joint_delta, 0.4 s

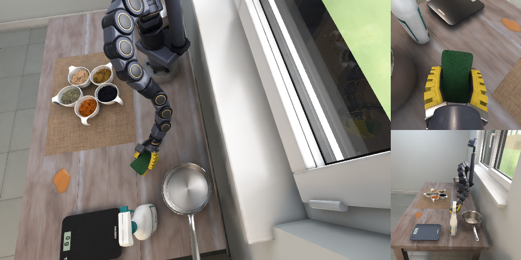R joints -65 17 29 29 32 -22 148, 406 264 82, 79 -2 -62, -2 -100 0, 48. Camera 389 504 775, -26 -21 -94, -58 81 -2

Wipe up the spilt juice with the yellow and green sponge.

R521524505446517551454496
